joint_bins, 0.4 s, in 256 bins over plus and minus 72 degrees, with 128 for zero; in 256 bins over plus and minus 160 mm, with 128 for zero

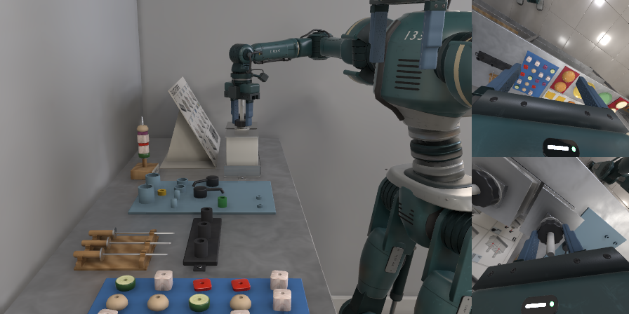R joints 83 94 -86 110 -91 87 166, 342 -473 1043, 0 0 -100, -51 86 0, 47. L joints 150 67 -117 106 119 -112 39, 351 348 1294, 0 0 -100, 0 100 0, 110. Torso joints 492. Base. Camera 763 942 1341, -26 -93 -27, -96 27 0

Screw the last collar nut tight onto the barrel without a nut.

128 128 128 128 128 128 126 130 128 128 128 128 128 128 128 255 128 128 128 128
